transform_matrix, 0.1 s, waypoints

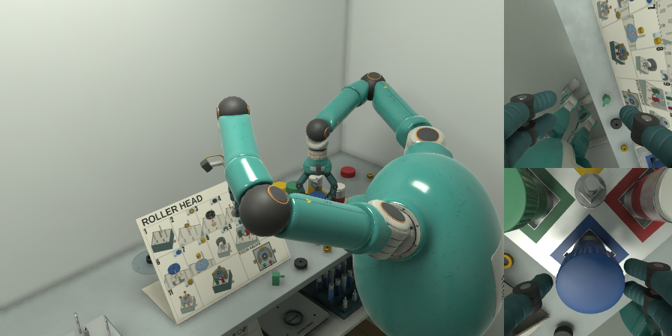R 342 -165 135, 0 0 -100, -89 -46 0, 64, tips 0 -41 145, 12 40 146, -12 40 147. L 376 266 341, 0 1 -100, 72 -69 0, 56, tips 0 37 145, 12 -36 146, -12 -36 146. Base. Camera -179 1151 979, 44 -77 -46, -88 -48 -4
right matrix: 0.459 -0.888 -0.003 0.342 -0.888 -0.459 -0.004 -0.165 0.002 0.005 -1.000 0.135; gripper: 0.064; thumb: 0.000 -0.041 0.145; index: 0.012 0.040 0.146; middle: -0.012 0.040 0.147
left matrix: 0.691 0.723 0.003 0.376 0.723 -0.691 0.008 0.266 0.008 -0.003 -1.000 0.341; gripper: 0.056; thumb: 0.000 0.037 0.145; index: 0.012 -0.036 0.146; middle: -0.012 -0.036 0.146
base: 0.000 0.000 0.000

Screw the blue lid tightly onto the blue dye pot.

right matrix: 0.936 -0.353 -0.008 0.342 -0.353 -0.936 -0.008 -0.166 -0.004 0.010 -1.000 0.135; thumb: 0.000 -0.042 0.145
left matrix: 0.691 0.723 0.003 0.377 0.723 -0.691 0.008 0.265 0.008 -0.003 -1.000 0.341; gripper: 0.057; thumb: 0.000 0.038 0.145
